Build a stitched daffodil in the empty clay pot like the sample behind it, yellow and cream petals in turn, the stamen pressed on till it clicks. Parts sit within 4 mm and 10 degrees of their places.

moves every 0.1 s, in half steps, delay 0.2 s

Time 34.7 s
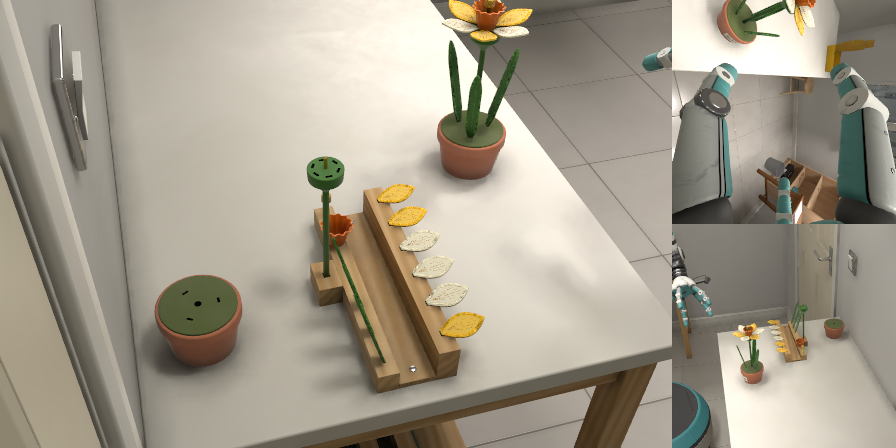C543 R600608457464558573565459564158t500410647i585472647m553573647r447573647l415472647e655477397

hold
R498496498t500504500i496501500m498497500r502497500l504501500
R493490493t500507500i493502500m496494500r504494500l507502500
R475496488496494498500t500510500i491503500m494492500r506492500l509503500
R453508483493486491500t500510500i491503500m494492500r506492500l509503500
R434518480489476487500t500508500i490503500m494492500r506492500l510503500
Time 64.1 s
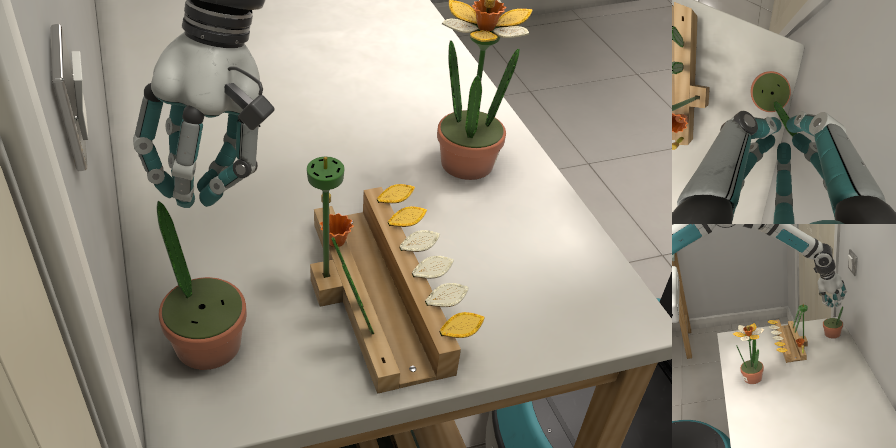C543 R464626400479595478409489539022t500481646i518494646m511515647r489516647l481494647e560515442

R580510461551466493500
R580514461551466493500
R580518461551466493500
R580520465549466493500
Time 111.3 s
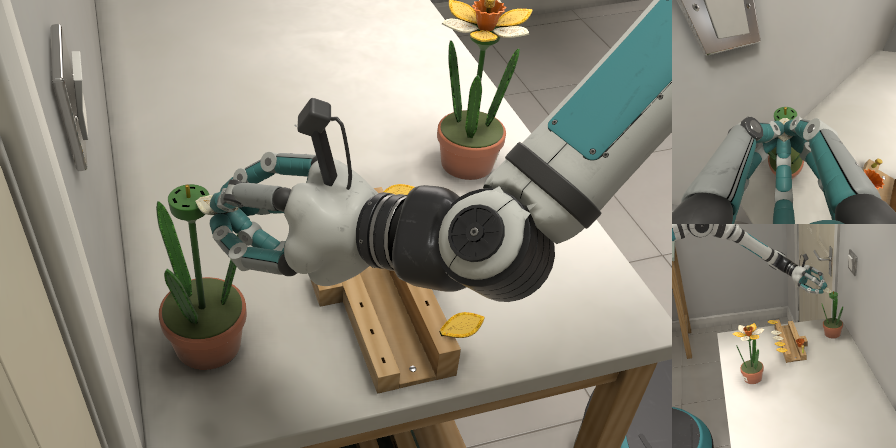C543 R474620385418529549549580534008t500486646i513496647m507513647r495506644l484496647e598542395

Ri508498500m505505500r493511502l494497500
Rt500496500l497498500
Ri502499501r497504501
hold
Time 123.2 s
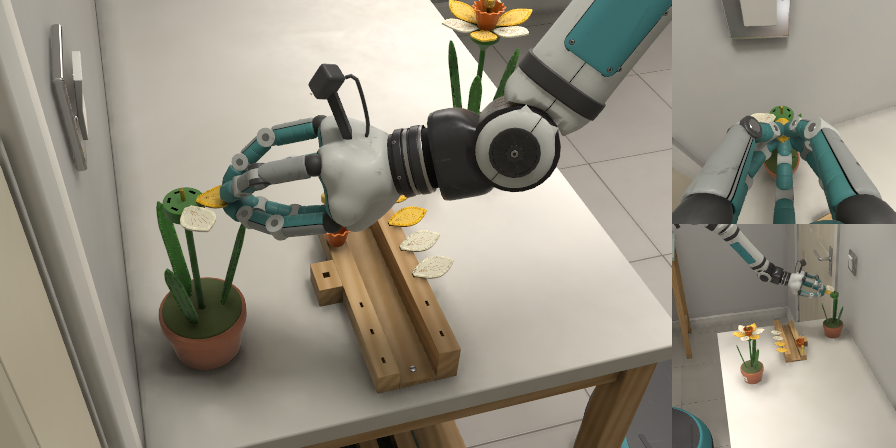C543 R475620390407531517535575556003t500488645i511496645m507510646r498504645l490497648e597526406

R496498484500538500500t499507496i492504495m492490493r506491493l515504490
R496498484500538500500i493503496m493491494r505492494l514504491
R495498485500538500500t499506497i494503497m494492495r504493495l513504492
R493498485500534500500t499506497
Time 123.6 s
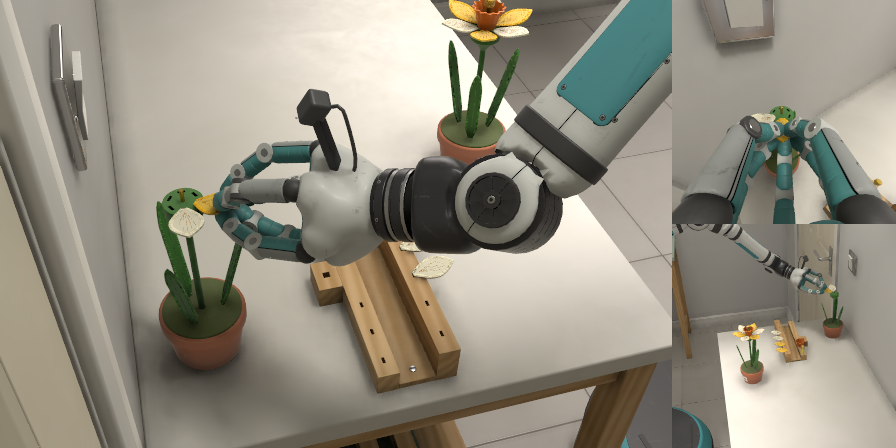C543 R474620386414531539548575546003t500488645i511496645m507510646r498504645l490497648e598533400

R493498489500528500500t499506497
R495498491500524502500
R498498496500516502500
hold
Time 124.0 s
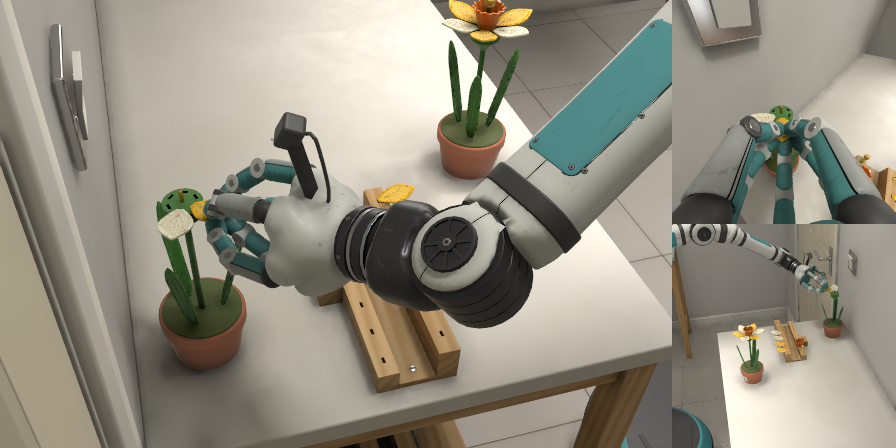C543 R473621383426532559558575533004t500487646i512496646m508510646r498504645l490497648e598551394

R502494504500502502500
hold
hold
hold
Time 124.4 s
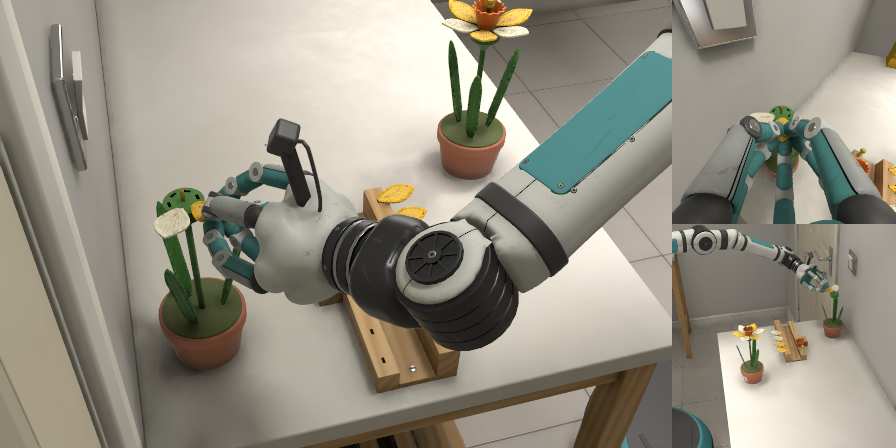C543 R473621383429531563559575530004t500487646i512496646m508510646r498504645l490497648e598561393

hold
hold
R504496504
hold
hold
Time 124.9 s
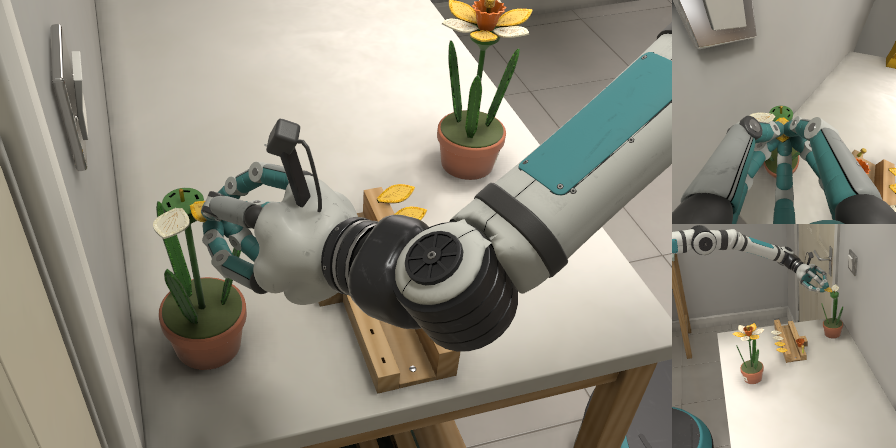C543 R473621383429531563559575530004t500487646i512496646m508510646r498504645l490497648e598561393

hold
Rt499506497m494492495r504493495l512503493
Rt500502499i497501498m497497498r502497498l505502497
Rt500499500i501500500m501500500r500501500l499500500
hold
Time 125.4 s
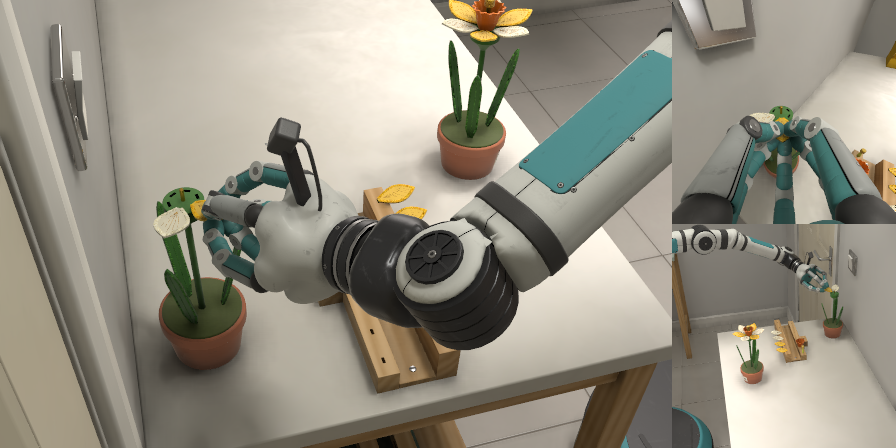C543 R473620383429531563559575530004t500487646i512496646m508510646r498505645l489497648e598561393

Ri501500500m500500499r500500499
Rt500499500i501500500m500500499r499501500l500500499
Rt500498500i502499500m500501499l499499499
Rt500494500i506498500m502504500r496505500l495498499
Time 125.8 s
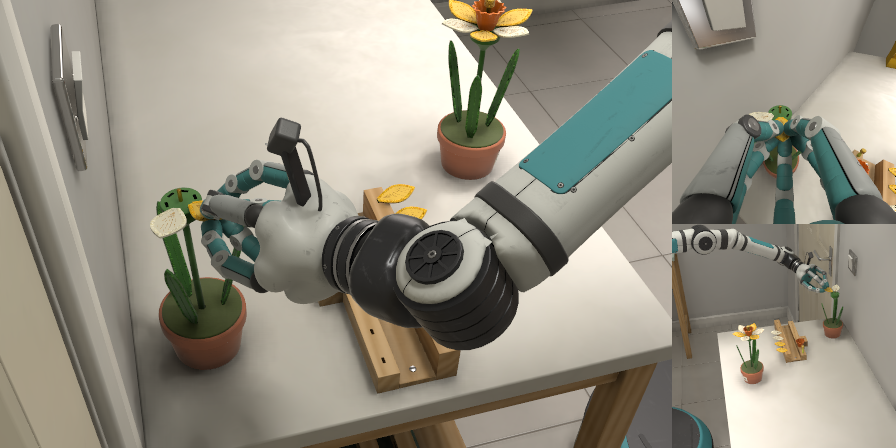C543 R473620383429531563559575530008t500486646i513495646m509512647r497506645l487497648e598561393

Rt500491500i509497501m504507500r491511501l491497499
Ri507498501m503505500r491511501l492497499
Rt500497501
Rr496504501
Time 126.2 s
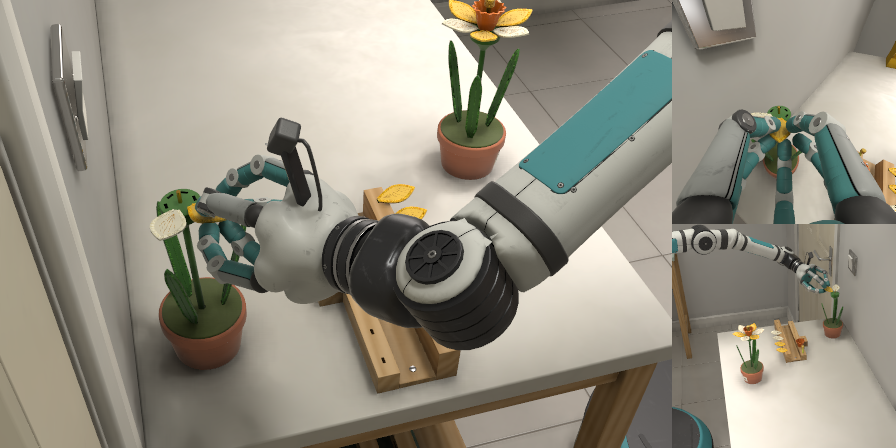C543 R473620383429531563559575530025t500477646i520493646m513517646r490514646l480494647e598561393

Rt500501500
hold
Rr500501500
Rr500501500
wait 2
R506496501
R513494495
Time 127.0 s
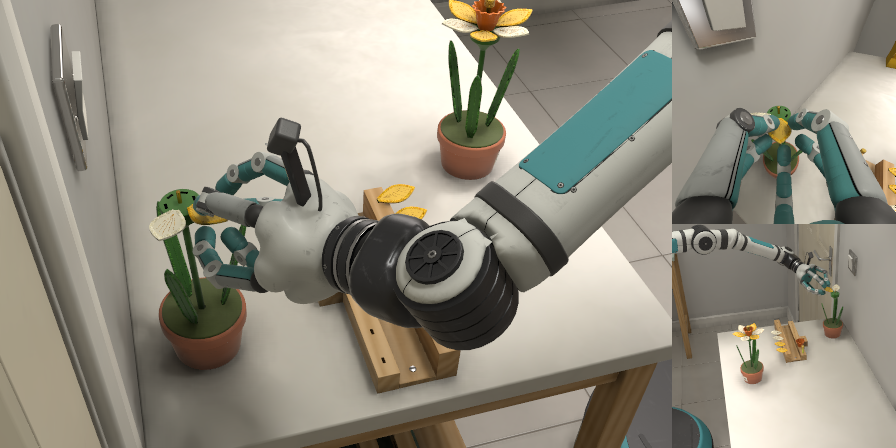C543 R473620383429531563559575530029t500477646i522492647m513518646r487519646l478493647e598561393

R524490484
R534486477
R542486482500496498500
R545490494500490498500
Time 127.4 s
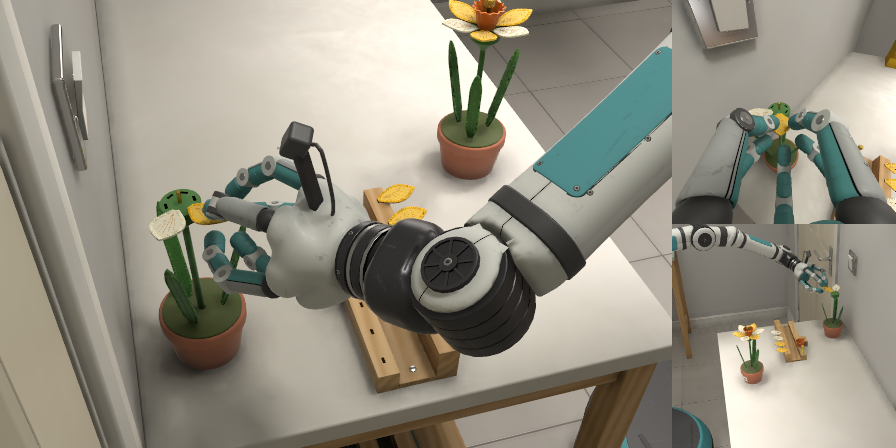C543 R477619379428531563559575530029t500477646i522492647m513518646r487519646l478493647e599555391

R546492504498486498500
R547496509498486498500
R553504515498484498500
R562516526498480498500
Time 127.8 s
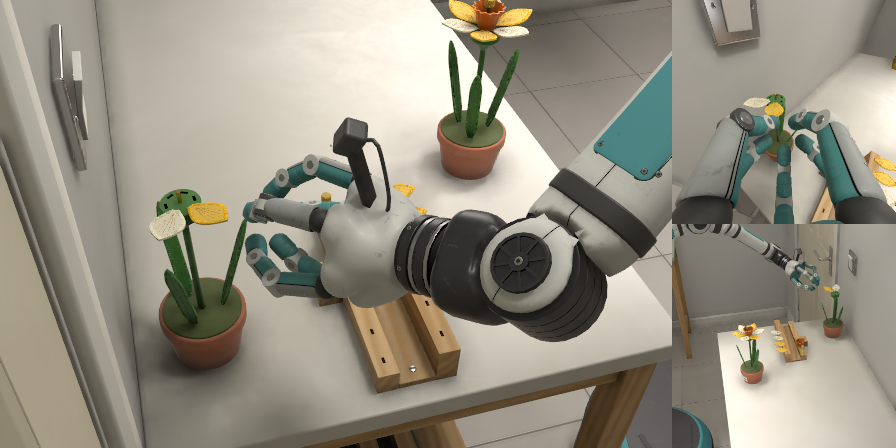C543 R486618379423532556556575535029t500477646i522492647m513518646r487519646l478493647e602537390

R567522535498476498500
R574532545498472496500
R579540552498468496500
R579546554498466496500
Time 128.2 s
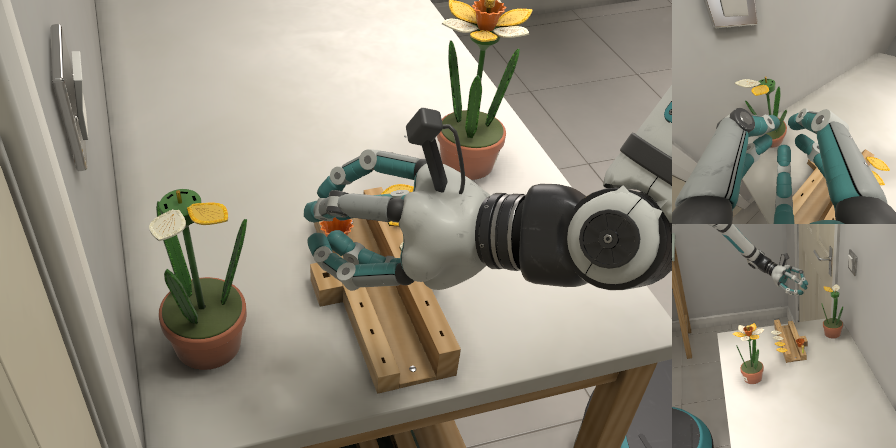C543 R500623385415534540550574544029t500477646i522492647m513518646r487519646l478493647e606521394

R577550554498466496500
R573552555498468496500
R569554555498468496500
R567556555498466496500
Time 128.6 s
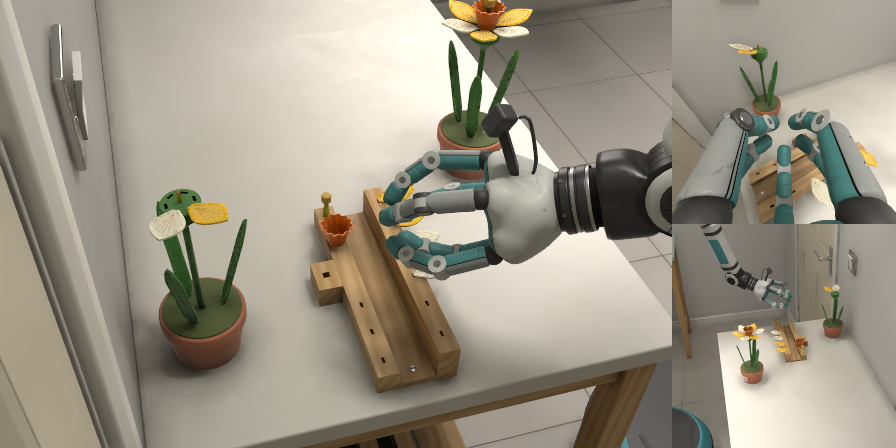C543 R515632394409536520541574554029t500477646i522492647m513518646r487519646l478493647e606515400

R565560554498466496500
R559564552496466496500
R552568547496466496500
R537568538498470498500
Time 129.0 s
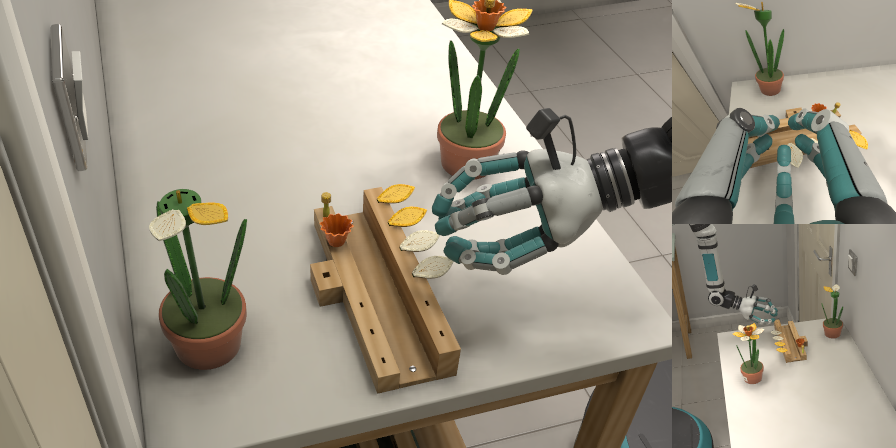C543 R531648406409540493527573562029t500477646i522492647m513518646r487519646l478493647e597521414

R518560526498476498500
R507534513498486498500
R504510504500494500500
hold
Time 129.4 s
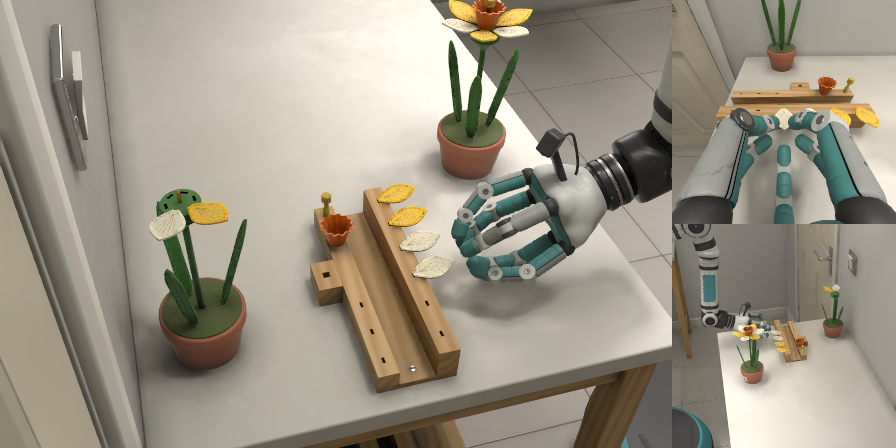C543 R536660412412541477518574565029t500477646i522492647m513518646r487519646l478493647e590532426

hold
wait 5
R500498502
R498500502
hold
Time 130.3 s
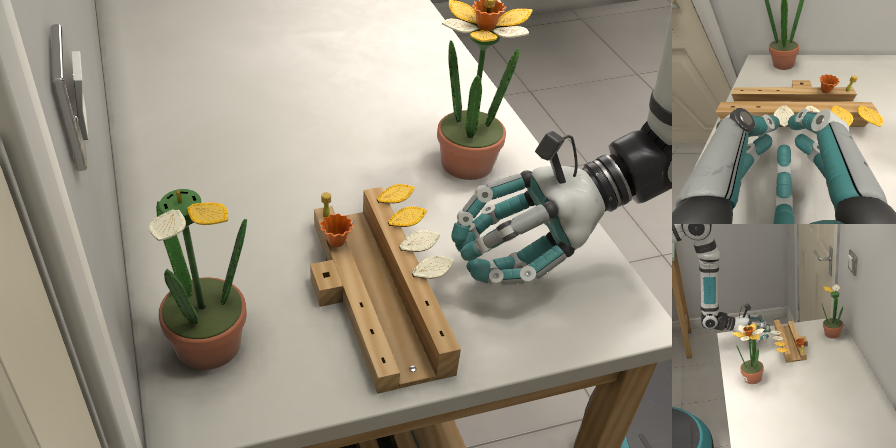C543 R536660412412541477517574566029t500477646i522492647m513518646r487519646l478493647e590532426

R502498500
hold
hold
R498500502
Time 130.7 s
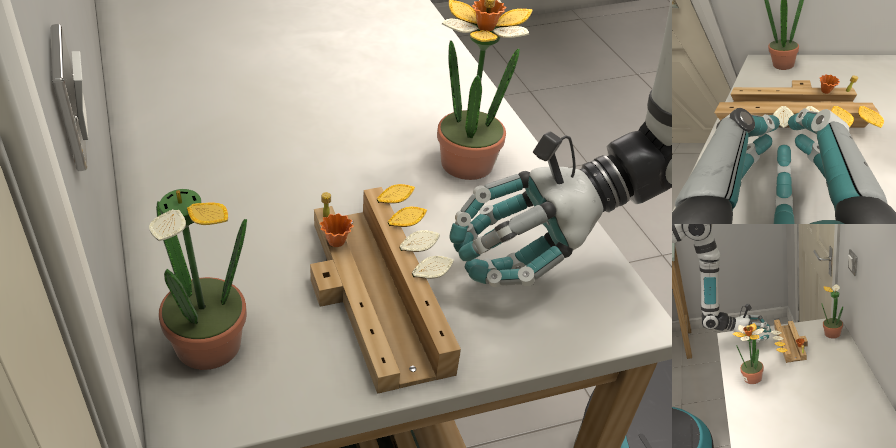C543 R536660411412541477517574566029t500477646i522492647m513518646r487519646l478493647e590533426

R494500499
R486502497
R478502494
R474504494t500503500i496502500m498498500r502497500l504501500
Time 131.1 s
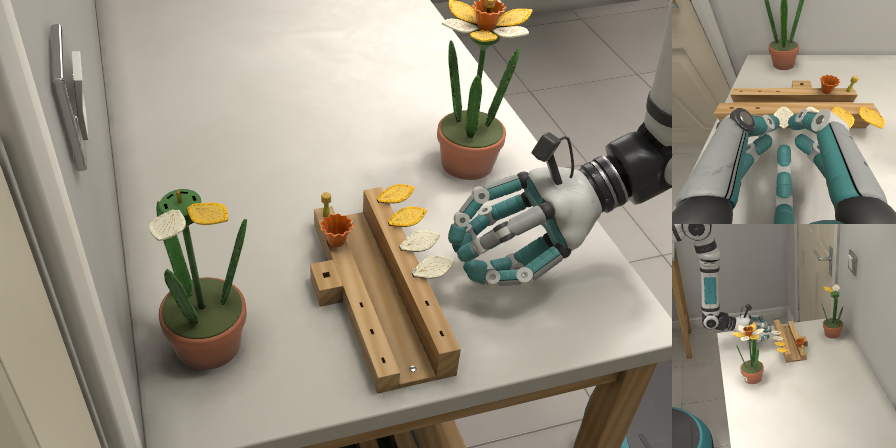C543 R535660411412541477517574566029t500477646i522492647m513518646r487519646l478493647e589533426

R476504496t500504500i495502500m498497500r503496500l505501500
R484502498498500504500t500504500i495502500m498497500l505501500
R494500499497500508500t500505500i495502500m498496500r503496500l505502500
R500498500497500508500t500504500i495502500m497496500r503496500l505502500
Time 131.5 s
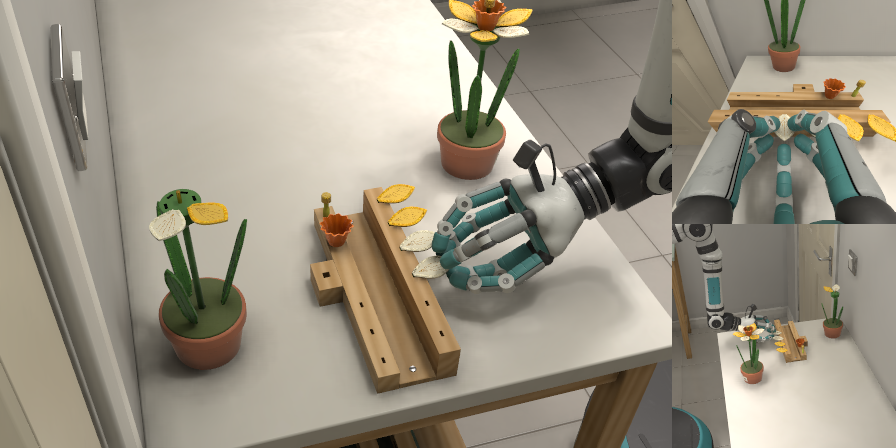C543 R529662410412541476517574565024t500480646i518494647m512516646r488516647l481494647e589535425

R504500502499500508500t500505500i495502500r503496500l505502500
R502498502499500508500t500505500i494502500m497496500r503496500l505502500
Rt500505500i494502499m498498500r503495500l506502499
R502498502498500502500t500499500i499500499m500500499r503495500l501500499
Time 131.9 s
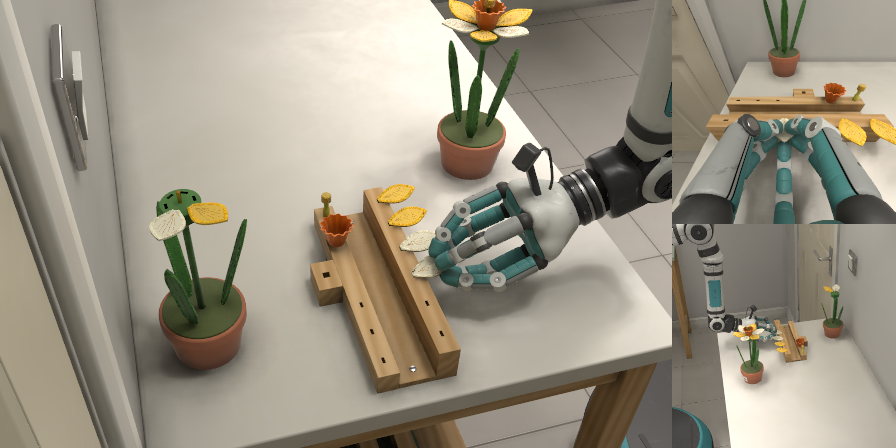C543 R529662410410535476512575565014t500486647i513496647m509513647r492512647l486496647e588538425

Rr503495499
Rt500499499m501499499r504494501
Rt500505498i494502497m498496498r504494499l506502497
Rt500509496i488504494m494491495r505492493l512504494
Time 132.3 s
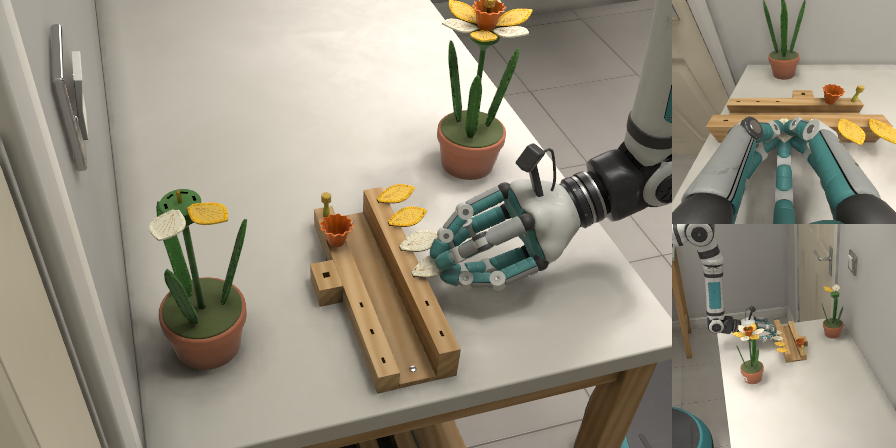C543 R529662410409534476511576564010t500485647i513496647m509514647r495507647l486496647e588539425

Rt500512494i483506490m491486491r508489488l518505490
Rm491486491
hold
R502496500
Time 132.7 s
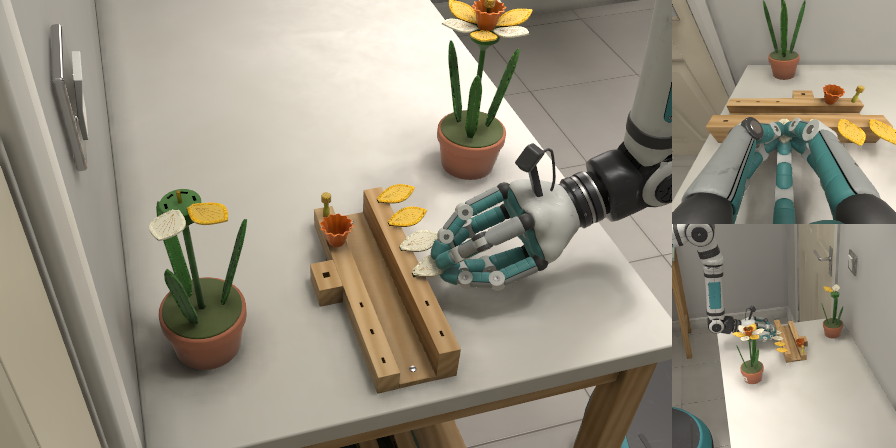C543 R529662410409534476511576564004t500489646i510497646m507512646r497505646l488497646e588539425

R502490500
R504484502
R504478502
R502474502
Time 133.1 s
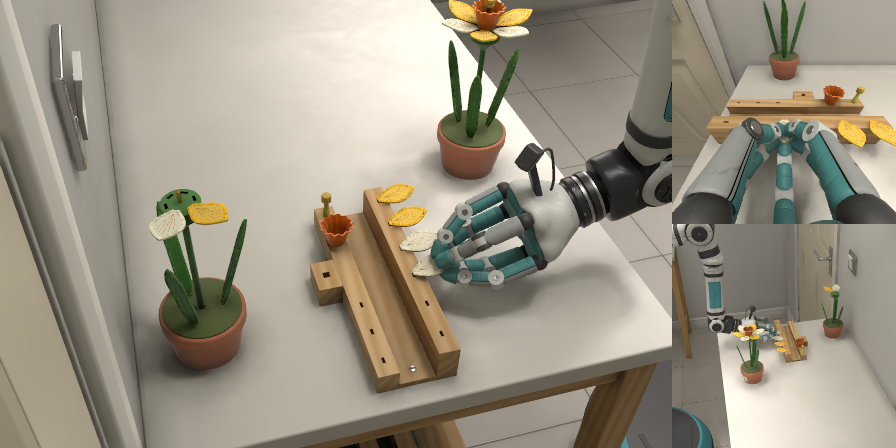C543 R528661409409534476511576564004t500489646i510497646m507512645r497505645l488498646e588538425

R490458499500498502500
R470436497500494502500
R450422495500492502500
R436420494500492502500
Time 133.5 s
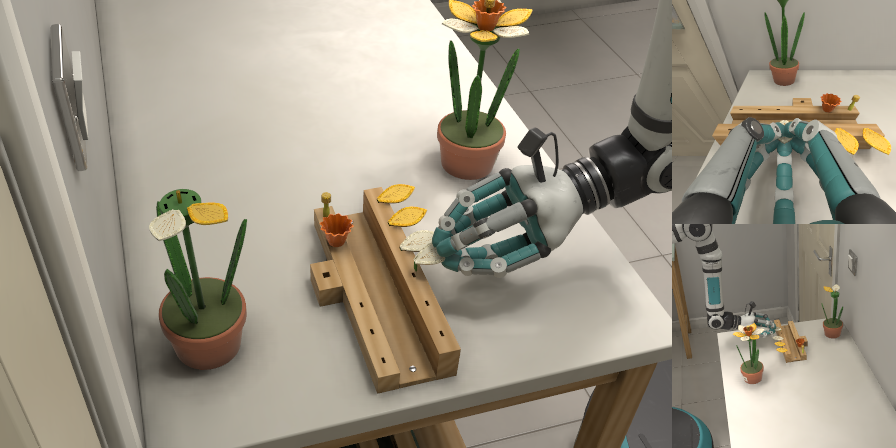C543 R527653409409533474510576564004t500489646i510497646m507512645r497505645l488498646e591529427

R429424491500490502500
R425426491500490502500
R423430491500492504500
R421432488502492504500
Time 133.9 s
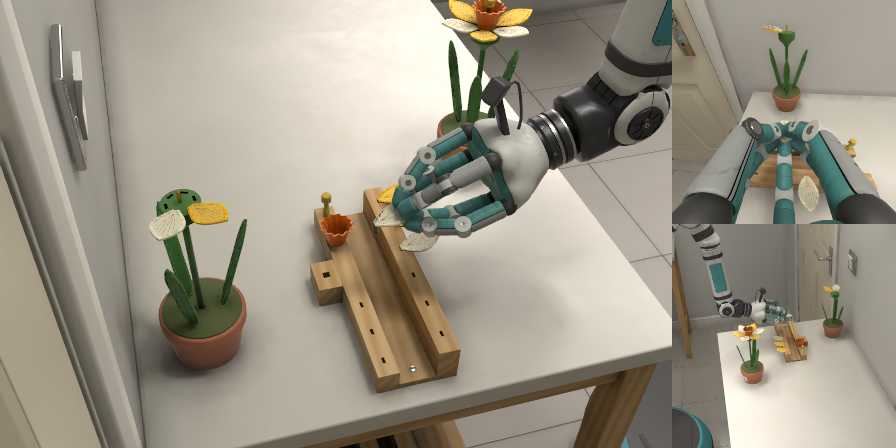C543 R514638407410532469505576564004t500489646i510497646m507512645r497505645l488498646e594519430

R419434488502490502500
R417438488500490502500
R419448486500492502500
R423460483500492502500
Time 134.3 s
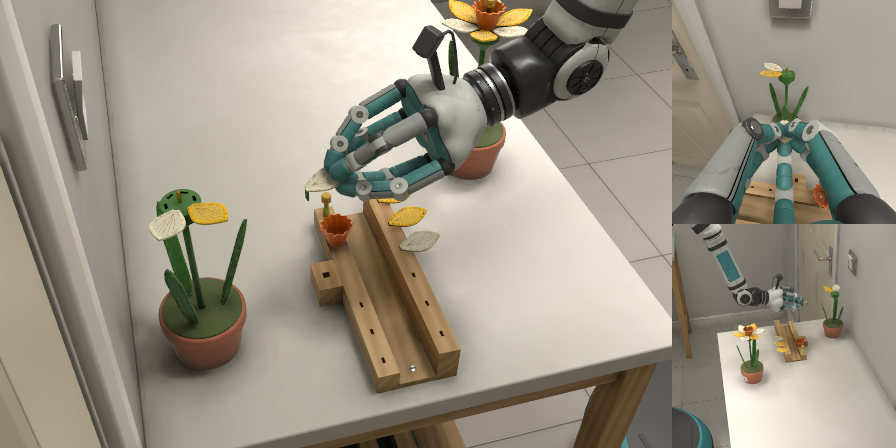C543 R494622404412530462498576565004t500489646i510497646m507512645r497505645l488498646e597513432

R447474487
R480488496
R500496500
hold
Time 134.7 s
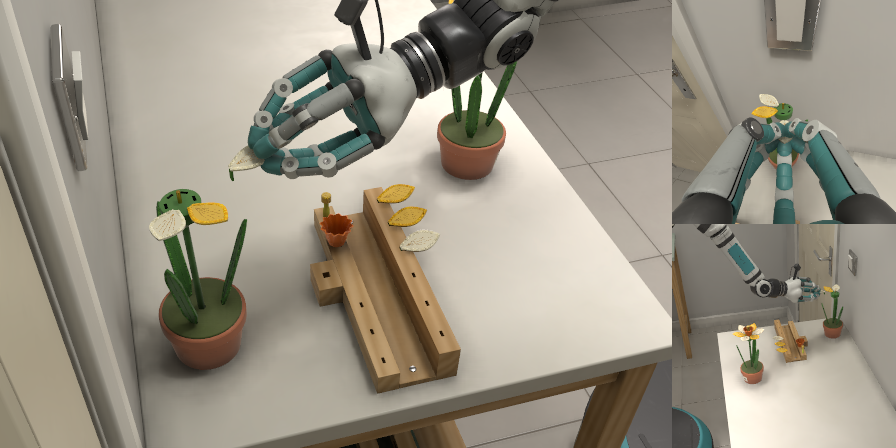C543 R480615401414530459495576565004t500489646i510497646m507512645r497505645l488498646e596515432

hold
hold
hold
R498498498
R495498493500502500500
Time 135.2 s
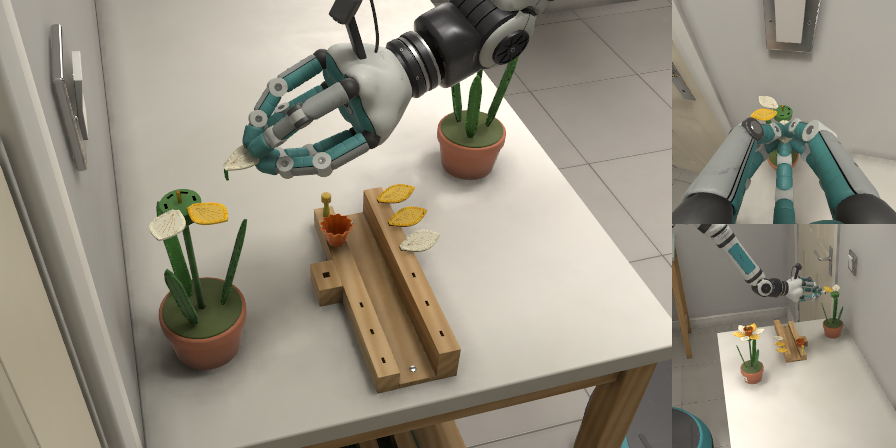C543 R480615400414529459495576565004t500489646i510497646m507512645r497505645l488498646e596515432

R487500489500504500500
R481500486500508500500
R478500482502508500500
R480500482502508498500
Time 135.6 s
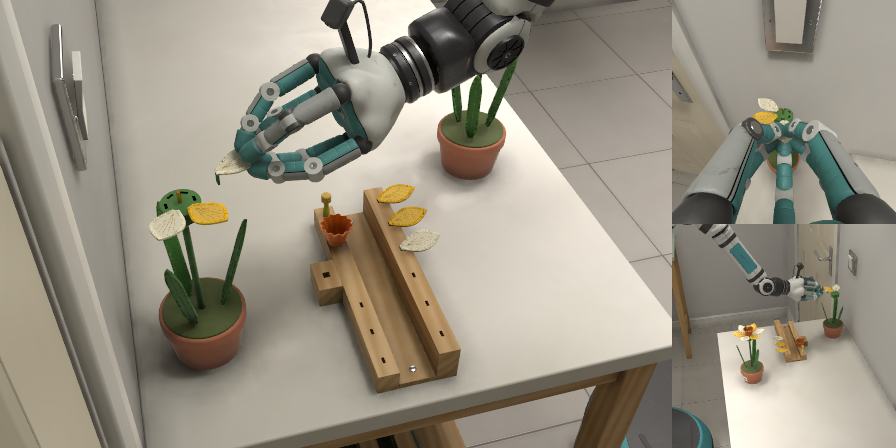C543 R477615398413529461497576565004t500489646i510497646m507512645r497505645l488498646e595517430

R485502489
R493504493500504500500
R496506498
R500510500i484504491
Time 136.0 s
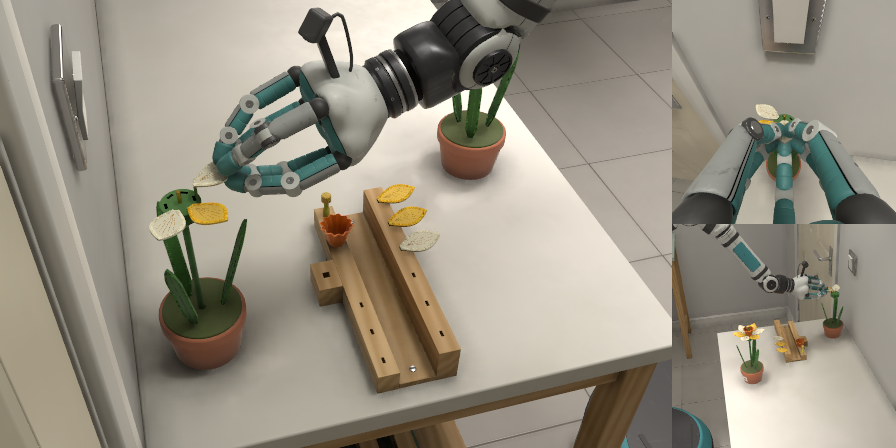C543 R473616395411530465500575566004t500489646i510497646m507512645r497505645l488498646e594519427

R502512502
R504510502
R502508502
R500504502
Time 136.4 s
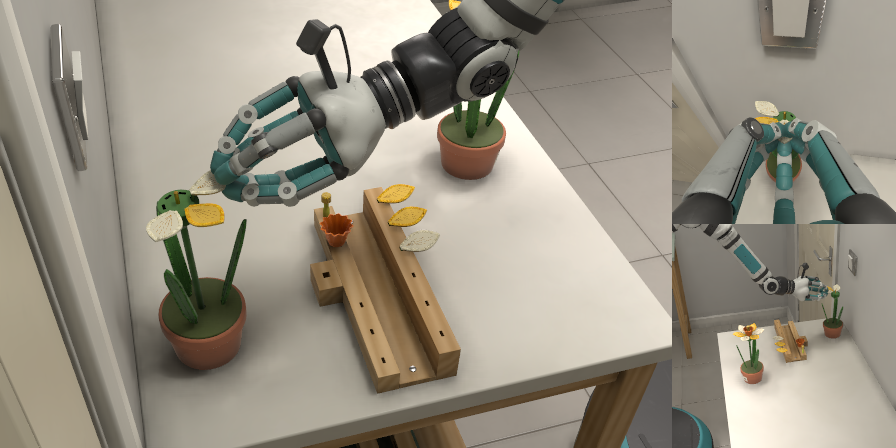C543 R473619395411530466500575566004t500489646i510497647m506512645r497505645l488498646e594521427

R502502502
hold
hold
hold
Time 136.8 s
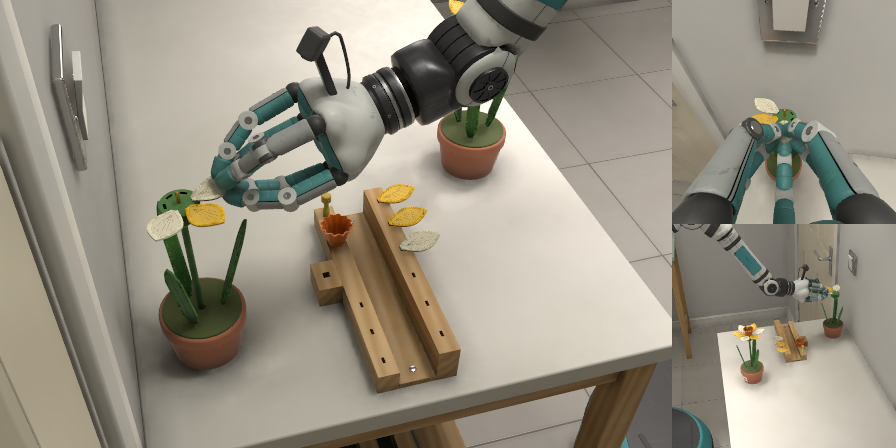C543 R473620395411530466500575566004t500489646i510497647m506512645r497505645l488498646e593522426

hold
hold
R504498498500510500500
R509498495500520502500
R511500489498528504500
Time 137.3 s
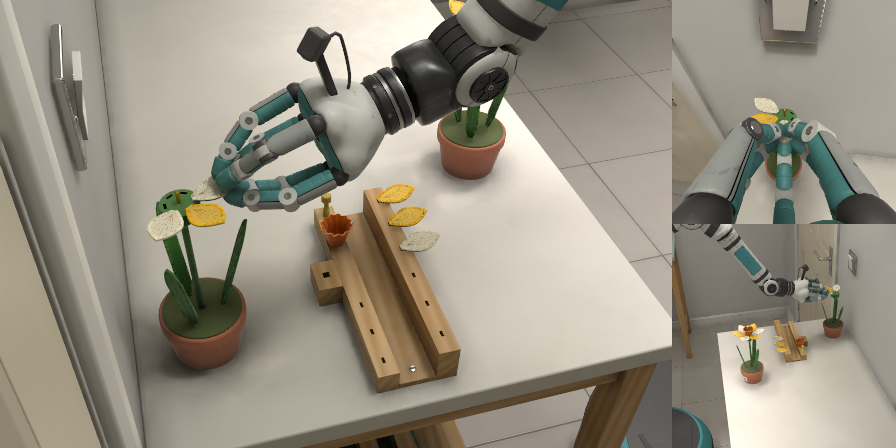C543 R473620395411530467501575566004t500489646i510497647m506512645r497505645l488498646e593522426

R511500487498536504500
R508500483500540502500
R506498480500540500500
R504498480500538500500
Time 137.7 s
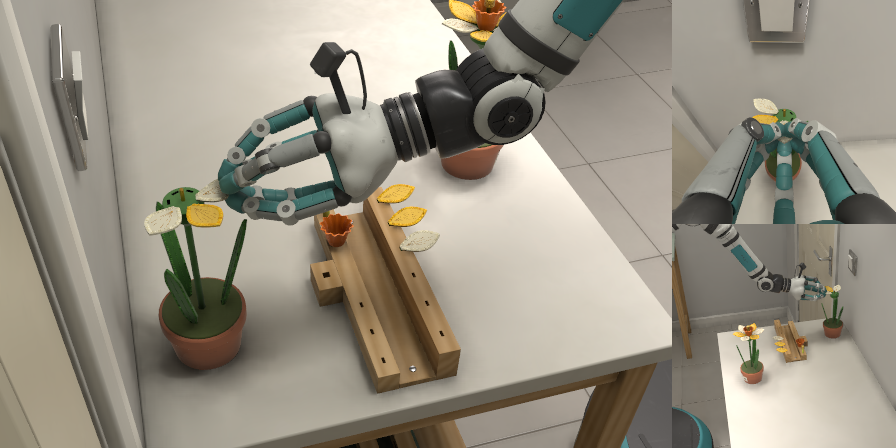C543 R474620393405528487514576563004t500489646i510497647m506512645r497505645l488498646e595522419

R500498482500538502500
R498498482500540500500
R498498482500540500500
R496498482500540500500
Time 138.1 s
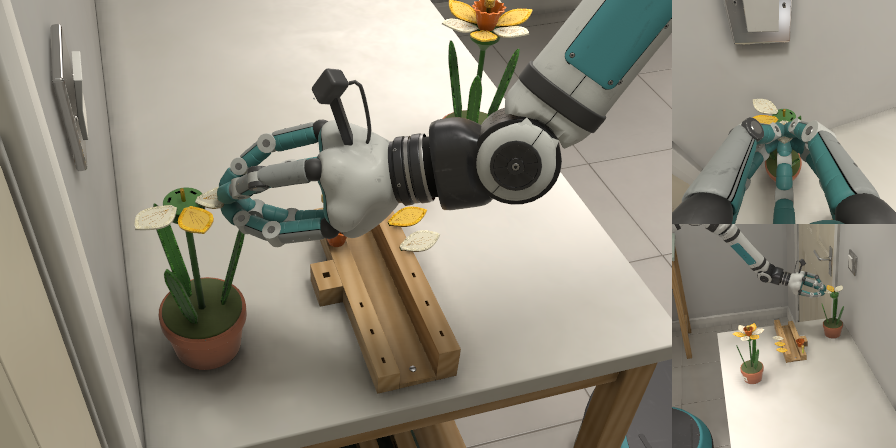C543 R474620389406528519533576555004t500489646i510497647m506512645r497505645l488498646e597528405

R494498483500538500500
R494498483500538500500
R493498485498538500500
R495498489498532500500
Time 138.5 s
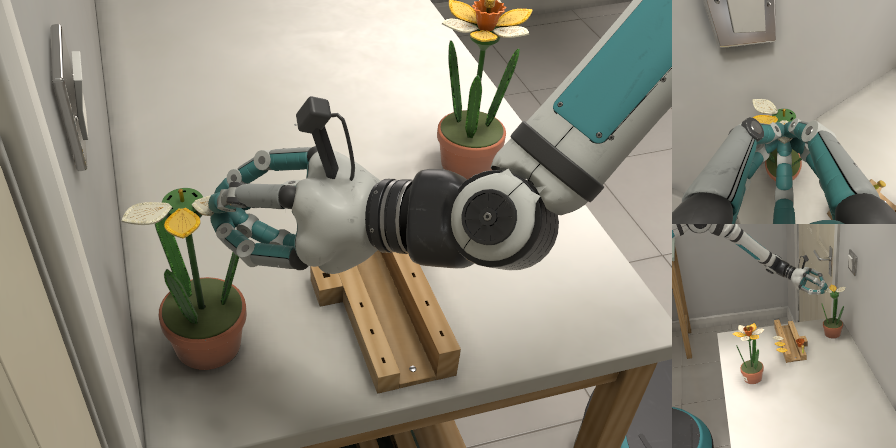C543 R473620385415528545548576544004t500489646i510497647m506512645r497505645l488498646e597541397

R497498492500524500500
R498498498500514502500
hold
hold
